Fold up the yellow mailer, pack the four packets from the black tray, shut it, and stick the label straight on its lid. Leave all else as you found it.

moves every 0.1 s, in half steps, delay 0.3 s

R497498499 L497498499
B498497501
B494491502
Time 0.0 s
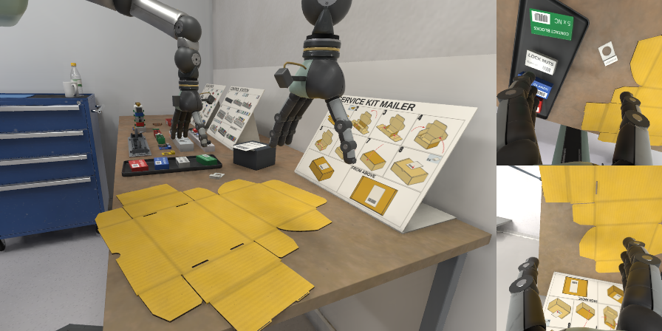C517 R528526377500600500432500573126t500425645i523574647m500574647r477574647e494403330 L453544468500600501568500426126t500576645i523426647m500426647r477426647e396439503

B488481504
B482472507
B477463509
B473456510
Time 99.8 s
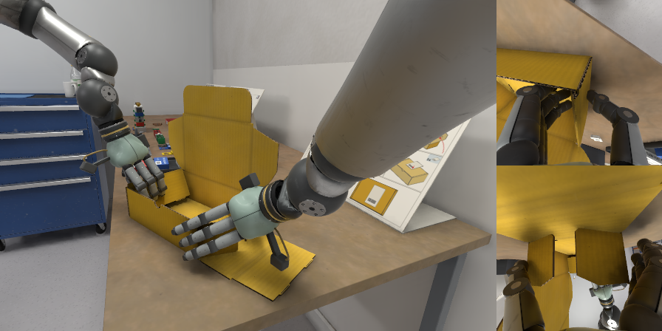C517 R489565369445560558428501431126t500412638i523589637m500586639r477591639e519476265 L441564402535593505430523568022t500519643i523477647m500480646r477483645e362465442

Lt500486495i500510497m500508498r500505498
hold
Lt500485495i500512497m500509498r500507498
Lt500484494m500509497
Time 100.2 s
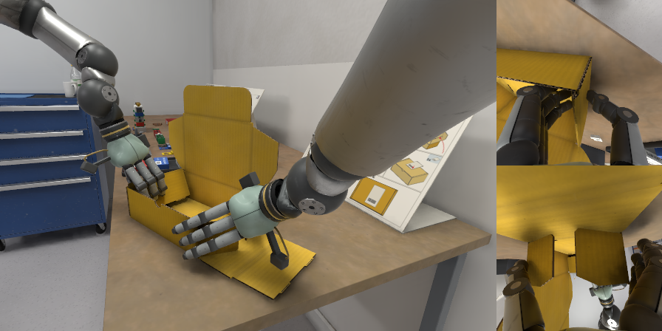C517 R489564369445560558428501431126t500411638i523589637m500586639r477590639e519476265 L442564402535593505430523568020t500519643i523478647m500481646r477484646e362465442

Rt500502500i500497502r500498499 L499502498
Rt500498498i500501500m500504498r500502497 L499506498t500483493i500513496m500510497r500508498
R502490492t500494494i500505497m500507495r500504495 L497508499
R514474476t500490491i500508495m500510494r500508494 L497512499t500482493m500510497r500508497
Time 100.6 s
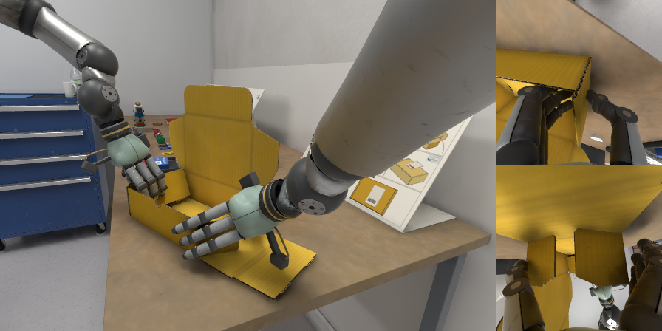C517 R489564369445560558428501431126t500411637i523589637m500586639r477590639e519476265 L442564402535593505430523568018t500518643i523479647m500482646r477485645e363465442

R524462466500500500500 L497512499t500483492i500512495m500511496r500509496
R525458463t500495496i500504497 Lt500483493i500514495m500512496r500511496
R525458463t500499500
R525456463 Lt500484493i500514495m500513495r500511495
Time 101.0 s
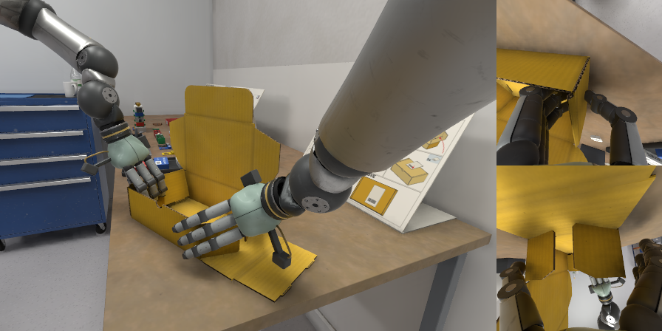C517 R491562367445560558428501431126t500407633i523592635m500592635r477592635e519474262 L442565402536593505430523568014t500515642i523481647m500483646r477485646e362466442

R517450465t500501501
R505440468 Lt500483492r500512495
R494430473
R487424477
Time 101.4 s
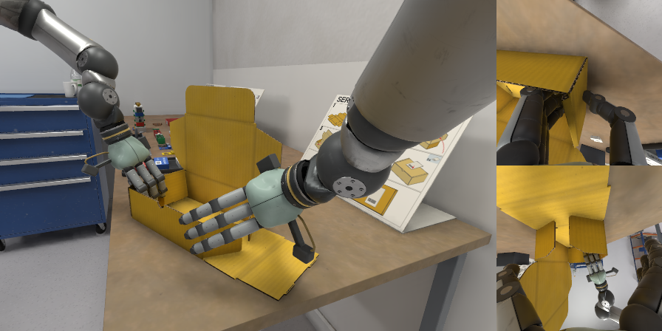C517 R497553359445560558427501431126t500402630i523596633m500596633r477596633e518467254 L442565402536593505430523568010t500513641i523483646m500485646r477487645e362466442

R487440484 Lt500482492i500515495m500514495r500513495
R492472493
Lt500481491i500515494
hold
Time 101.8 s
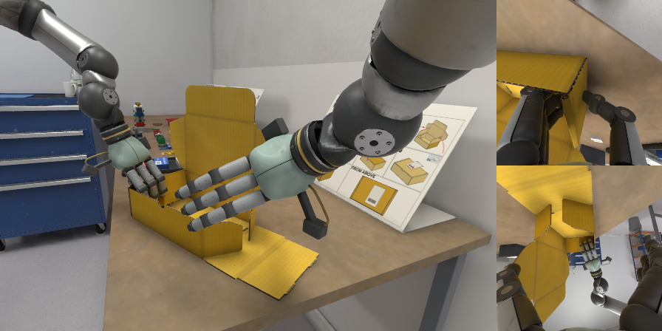C517 R496538352445560558427501431126t500403630i523596633m500596633r477596633e516460244 L442566402536593505430523568009t500512641i523483646m500485645r477487645e362466442

hold
R496498497
hold
Rt500503502i500497502m500497502r500497502
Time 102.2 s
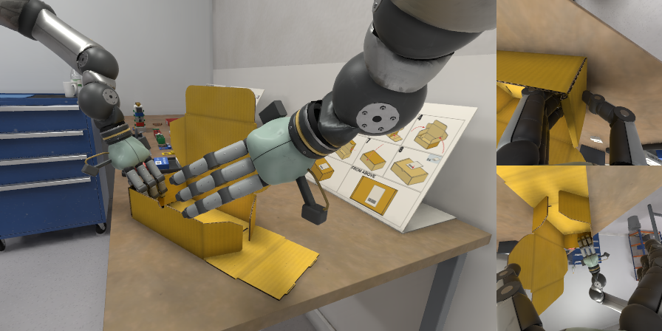C517 R496535352445560558428500431126t500403630i523596633m500596633r477596633e515459242 L442566402536593505430523568008t500512641i523484646m500486645r477488645e362466442

Rt500509508i500490507m500490507r500490507
Rt500516512i500483511m500483511r500483511
Rt500519513i500483511m500481511r500481511 Lt500482492m500514494r500513494
Ri500486508m500486508r500486508
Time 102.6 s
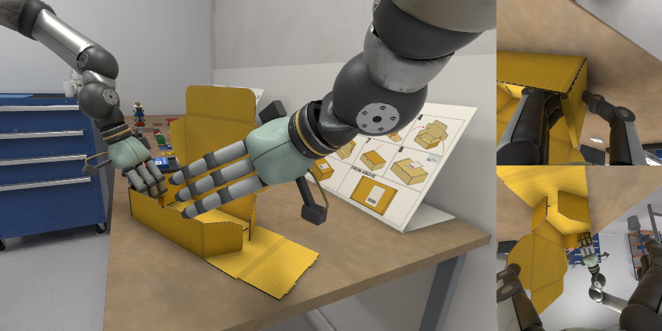C517 R495535351445560558428500431126t500403630i523595633m500596633r477596633e515459242 L442566402536593505430523568008t500511641i523484646m500486645r477488645e362466442

hold
Ri500496502
hold
R497498504497502502500t500503500i500497500m500498500r500498500
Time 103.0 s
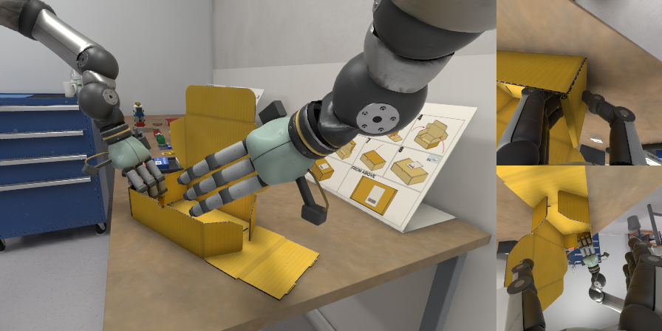C517 R495535352445560558428500431126t500420643i523578644m500577645r477577645e515459242 L442566402536593505430523568008t500511641i523484646m500486645r477488645e362466442

R498500522481514511500t500506500i500494500m500495500r500495500
R497502540463528521500t500508500i500491500m500492500r500492500 Lt500483493
R495502549455534525500t500510500i500490500m500490500r500490500
R495500549454534524500t500510500i500490500m500489500r500489500
